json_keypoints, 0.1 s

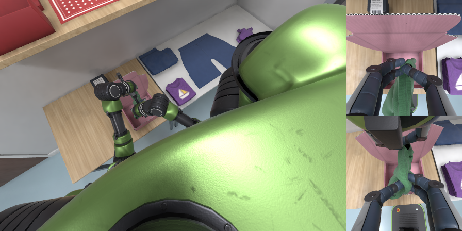R 411 -16 1085, 64 1 -77, 2 -100 0, 0, tips 0 -6 141, 12 10 145, -12 8 145. L 517 -15 1087, 46 1 -89, -6 -100 -4, 0, tips 0 2 140, 12 -6 144, -12 -5 144. Base. Camera 76 -30 1703, 26 -18 -95, -56 -83 0
{"right": {"points": [333.9, -17.0, 1176.9, 410.7, -5.9, 1084.8, 411.0, -25.9, 1084.8], "thumb": [0.0, -5.9, 141.4], "index": [11.5, 10.0, 145.3], "middle": [-11.5, 8.5, 144.7]}, "left": {"points": [462.6, -15.7, 1193.4, 516.6, -25.0, 1086.2, 517.8, -5.0, 1087.0], "thumb": [0.0, 2.0, 140.0], "index": [11.5, -6.2, 143.9], "middle": [-11.5, -5.5, 143.7]}, "base": [0.0, 0.0, 0.000]}

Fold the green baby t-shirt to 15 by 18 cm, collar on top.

{"right": {"points": [333.9, -17.3, 1201.9, 410.8, -6.1, 1109.9, 411.2, -26.1, 1109.9], "thumb": [0.0, 8.7, 133.5], "index": [11.5, -6.5, 137.3], "middle": [-11.5, -5.6, 138.3]}, "left": {"points": [462.5, -15.2, 1217.6, 516.5, -24.5, 1110.4, 517.7, -4.5, 1111.2], "thumb": [0.0, -10.4, 133.0], "index": [11.5, 6.5, 137.8], "middle": [-11.5, 5.9, 138.2]}, "base": [0.0, 0.2, 0.000]}
